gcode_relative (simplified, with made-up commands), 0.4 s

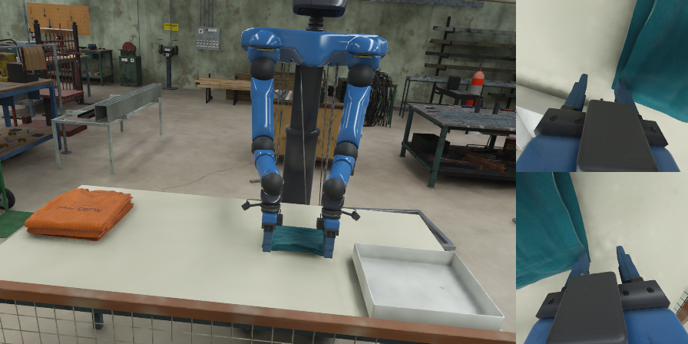R 646 -124 33, 20 0 -98, 98 0 20, 52. L 648 86 33, 21 0 -98, -98 -1 -21, 52. Base. Camera 1819 -109 736, -94 -5 -35, -8 99 6

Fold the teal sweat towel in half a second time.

T1 G91 G1 X-13.0 Y2.1 Z29.9 A0.0 B0.0 C0.0 S52.3
T2 G91 G1 X-12.1 Y-1.5 Z28.9 A0.0 B0.0 C0.0 S51.8
